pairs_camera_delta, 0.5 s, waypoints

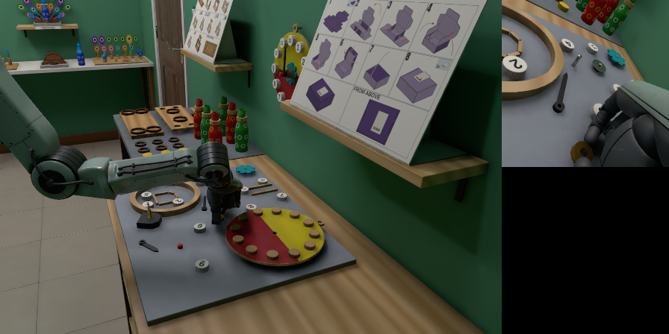R -83 143 1109, -2 91 41, 21 -40 89, 11, tips 22 35 129, 23 75 131, 8 54 76, -14 52 68. Base. Camera 610, 2 -91 -42

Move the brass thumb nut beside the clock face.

position x=+0 y=+1 z=+1 rotation rx=-0.1 ry=+0.1 rz=-0.1 grip=+8 thumb thumb_x=+0 thumb_y=-7 thumb_z=+0 index index_x=-1 index_y=+8 index_z=+0 middle middle_x=+0 middle_y=-1 middle_z=+2 ring ring_x=+0 ring_y=-1 ring_z=+2
